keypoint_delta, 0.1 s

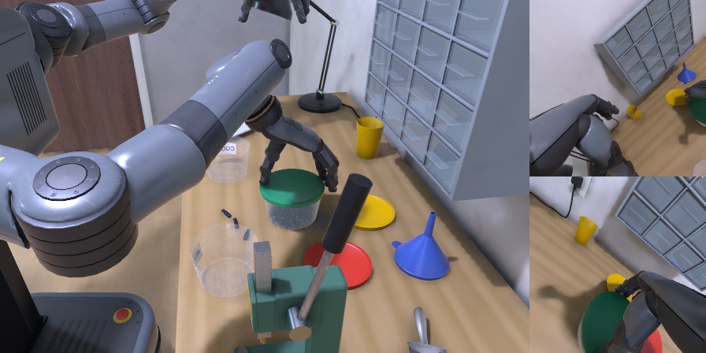R 55 413 644, 0 100 -2, 100 0 7, 96, tips 16 -13 121, 28 99 126, 6 104 125, -18 106 122. L 15 176 880, 0 100 0, -100 0 1, 96, tips 17 13 122, 29 -106 123, 6 -107 125, -18 -107 121. Camera 491, -1 54 84, 100 1 0

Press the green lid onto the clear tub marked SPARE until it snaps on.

R500502500505500500496499499t500503501i500498500m500499500r500500500 L500500500
